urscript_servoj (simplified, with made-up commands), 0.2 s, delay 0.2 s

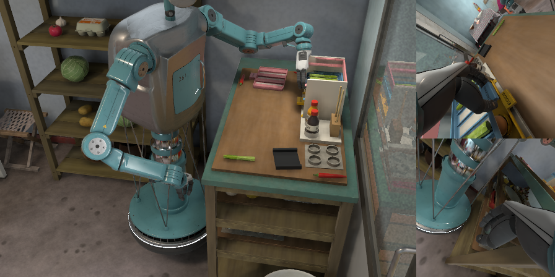R joints 1 52 -38 102 79 -51 -83, 251 -237 640, 0 0 -100, -10 100 0, 19, tips 15 30 124, 24 64 125, 6 64 126. L joints 34 48 -3 96 80 -90 -59, 495 359 919, 15 5 -99, -33 94 0, 42, tips 15 -19 124, 24 -76 125, 7 -76 125. Torso joints 279. Base. Camera 987 -1255 1836, -42 69 -59, 86 50 -3
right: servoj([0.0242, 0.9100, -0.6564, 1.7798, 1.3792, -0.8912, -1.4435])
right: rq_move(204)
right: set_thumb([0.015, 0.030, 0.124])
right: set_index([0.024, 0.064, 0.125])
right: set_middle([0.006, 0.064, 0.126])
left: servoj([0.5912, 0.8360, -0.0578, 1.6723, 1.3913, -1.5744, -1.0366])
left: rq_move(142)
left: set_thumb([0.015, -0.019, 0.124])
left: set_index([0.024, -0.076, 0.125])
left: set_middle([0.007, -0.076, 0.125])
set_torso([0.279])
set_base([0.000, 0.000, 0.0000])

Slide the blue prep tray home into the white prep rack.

left: servoj([0.5923, 0.8367, -0.0578, 1.6715, 1.3920, -1.5741, -1.0388])
left: rq_move(176)
left: set_thumb([0.015, -0.017, 0.124])
left: set_index([0.024, -0.077, 0.125])
left: set_middle([0.007, -0.077, 0.125])
